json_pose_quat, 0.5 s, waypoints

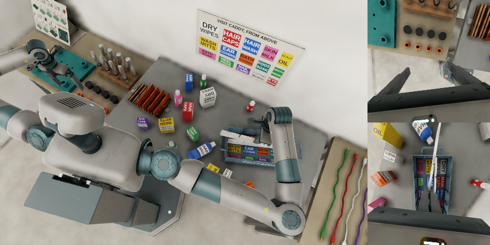R 320 -597 975, 1 2 -100, 100 -4 1, 3. L 400 430 1005, 0 0 -100, 0 -100 0, 128. Base. Camera -82 -362 1890, 41 13 -90, 24 -97 -3
{"right": {"position": [0.320, -0.597, 0.975], "rotation": [0.004, -0.722, -0.692, -0.008], "gripper": 0.003}, "left": {"position": [0.400, 0.430, 1.005], "rotation": [0.000, -1.000, 0.000, 0.001], "gripper": 0.128}, "base": [0.000, 0.000, 0.000]}

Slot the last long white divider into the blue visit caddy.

{"right": {"position": [0.303, -0.652, 0.927], "rotation": [0.000, -0.671, -0.742, 0.000], "gripper": 0.000}}
